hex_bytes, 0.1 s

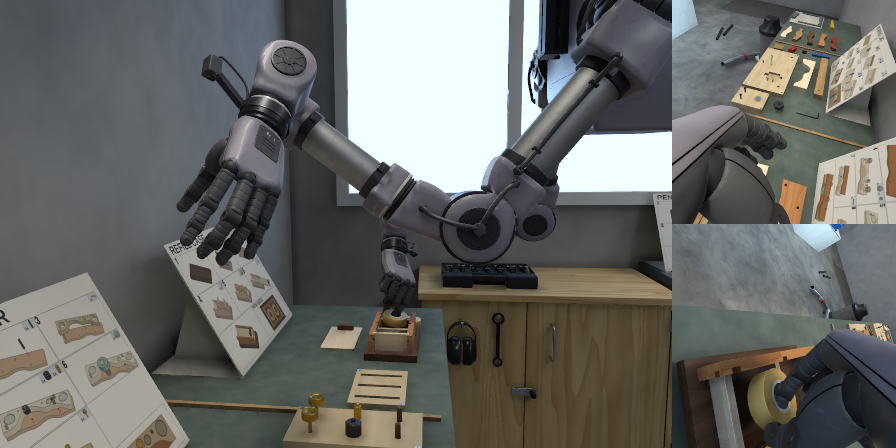R 119 369 1261, -39 91 -9, 39 8 -92, 2, tips 16 34 124, 21 58 125, 5 45 63, -12 43 56, -28 41 51. L -162 73 613, -64 77 -3, -35 -25 90, 96, tips 15 12 123, 26 -105 124, 5 -106 125, -16 -106 122, -40 -102 103. Base. Camera 439, 0 13 99, 100 2 0

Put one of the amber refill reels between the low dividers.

80C80181D800800800FFF800800800800800800800800800800800800800800800800800800800800800000800800800800800800800800800800800800800800800800800800
